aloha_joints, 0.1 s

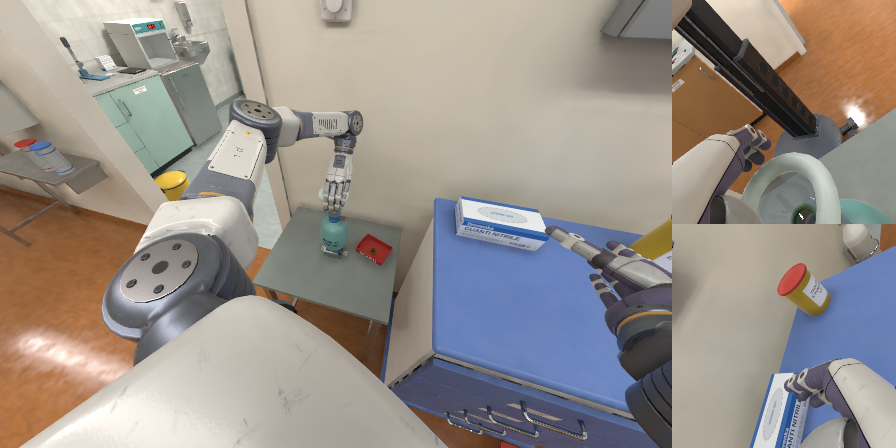R joints 96 43 -93 142 -156 86 11, 499 -47 1275, 64 75 -19, 68 -66 -33, 96, tips 15 -12 123, 21 106 124, 4 106 125, -13 107 122, -28 104 102. L joints 92 53 -113 53 122 -106 -151, 500 479 1040, 0 0 -100, 85 52 0, 96, tips 19 26 116, 20 -125 110, 3 -120 117, -12 -119 114, -28 -114 95. Torso joints 819. Base. Head 46 48. Camera 105 57 1529, 46 49 -74, 72 -69 0
[1.610, 0.930, -1.978, 0.921, 2.130, -1.855, -2.639, 1.00, 0.019, 0.026, 0.116, 0.020, -0.125, 0.110, 0.003, -0.120, 0.117, -0.012, -0.119, 0.114, -0.028, -0.114, 0.095, 1.683, 0.745, -1.626, 2.487, -2.722, 1.507, 0.193, 1.00, 0.015, -0.012, 0.123, 0.021, 0.106, 0.124, 0.004, 0.106, 0.125, -0.013, 0.107, 0.122, -0.028, 0.104, 0.102, 0.819, 0.000, 0.000, 0.000, 0.810, 0.832]

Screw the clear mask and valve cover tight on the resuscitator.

[1.641, 0.941, -1.965, 0.937, 2.124, -1.889, -2.619, 1.00, 0.014, 0.037, 0.106, 0.021, -0.130, 0.107, 0.004, -0.131, 0.108, -0.012, -0.131, 0.104, -0.031, -0.125, 0.084, 1.683, 0.746, -1.626, 2.488, -2.723, 1.508, 0.193, 1.00, 0.015, -0.012, 0.123, 0.021, 0.106, 0.124, 0.004, 0.106, 0.125, -0.013, 0.107, 0.122, -0.028, 0.104, 0.102, 0.819, 0.000, 0.000, 0.000, 0.807, 0.830]
